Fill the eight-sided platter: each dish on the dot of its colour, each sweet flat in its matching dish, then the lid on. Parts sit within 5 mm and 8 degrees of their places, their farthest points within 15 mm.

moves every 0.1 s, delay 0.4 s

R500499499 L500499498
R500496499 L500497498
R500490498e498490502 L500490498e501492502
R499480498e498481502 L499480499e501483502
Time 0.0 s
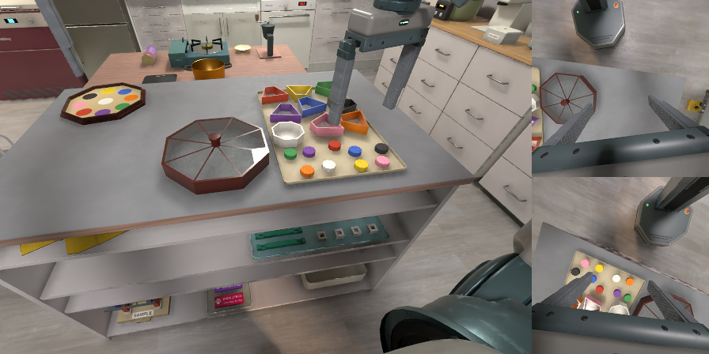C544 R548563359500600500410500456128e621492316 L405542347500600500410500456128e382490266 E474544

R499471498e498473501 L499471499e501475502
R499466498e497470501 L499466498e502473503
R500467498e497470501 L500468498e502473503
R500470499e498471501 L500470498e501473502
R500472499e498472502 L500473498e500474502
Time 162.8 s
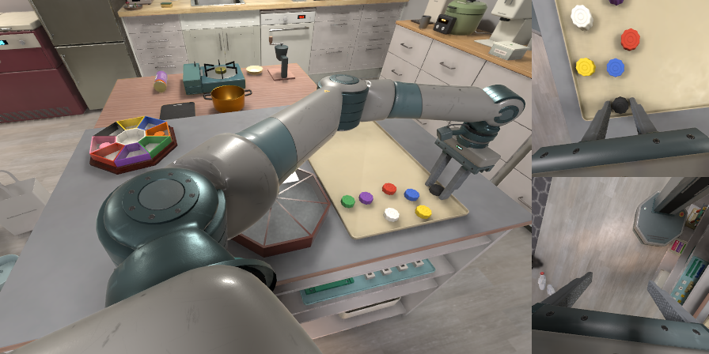C543 R632564188500600500453500588128e592493113 L623632372500600499475501597044e538562372 E562544

hold
L499499500500500500497
hold
L498499500500500499497
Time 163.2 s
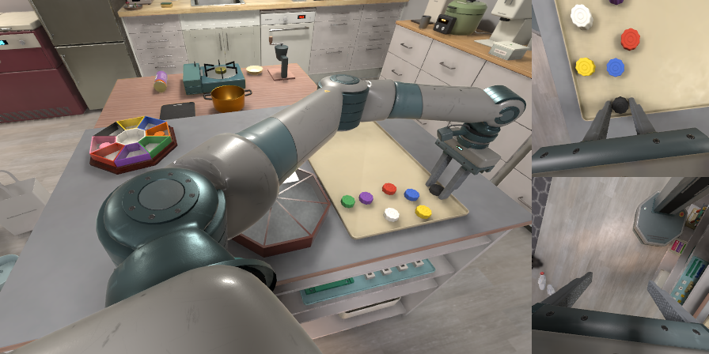C543 R632564188500600500453500588128e592493113 L623632372500600500475500597041e538562372 E562544

hold
L498499500
hold
hold
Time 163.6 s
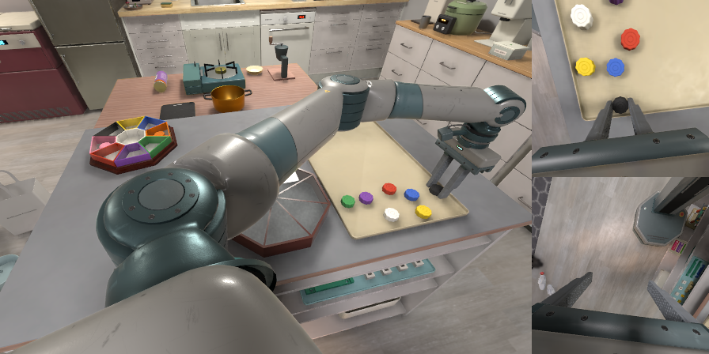C543 R632564188500600500453500588128e592493113 L623632372500600500475500597035e538562371 E562544

hold
hold
L500499499
hold
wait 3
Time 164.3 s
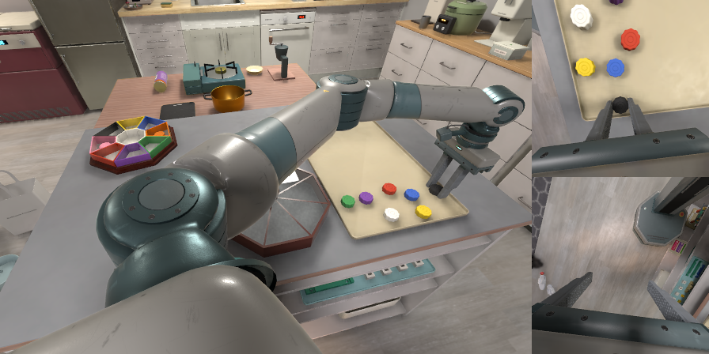C543 R632564188500600500453500588128e592493113 L623632372500600500475500597035e537562372 E562544

L499489500
L498478500
L497459501e501478501
L493448502e499471503
L482446505500499500500
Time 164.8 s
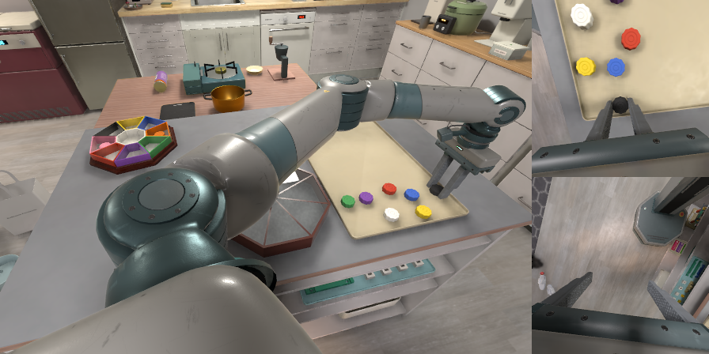C543 R632564188500600500453500588128e592493113 L623632372500600500475500597035e538562372 E562544

L468454509500498501500
L450469516499496501500
L435483521499495500500
L424493524499493500500
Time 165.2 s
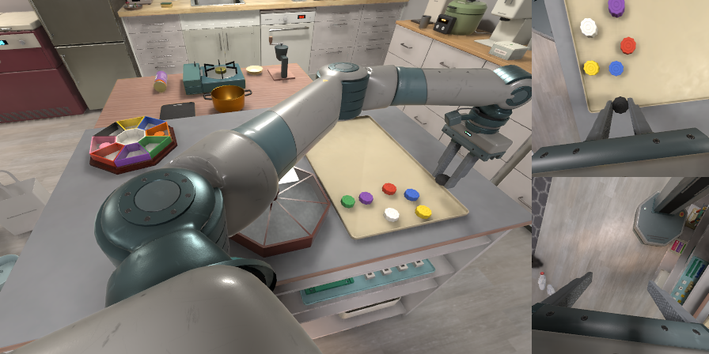C543 R632564188500600500453500588128e592493113 L623620372501600500475500597035e537557372 E562544

L418498525500492500500
L416499526500490501500e421502526
L416500526499489501500e420501520
L417500526499489501500e420501515
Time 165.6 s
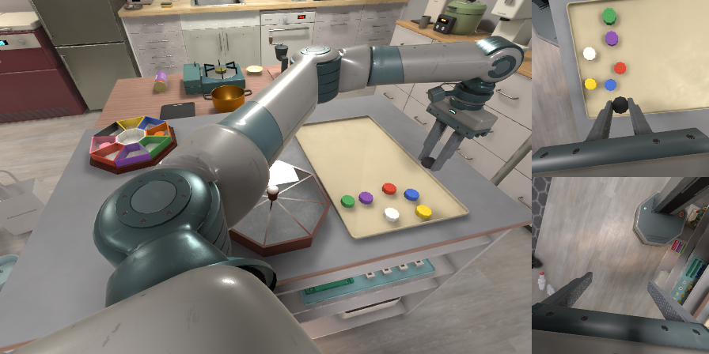C543 R632564188500600500453500588128e592493113 L607610377501600500470500596035e524551380 E562544

L417500525499489501500e421502510
L417500525499489501500e421500504
L416499525500489501500
L417499525500489501500
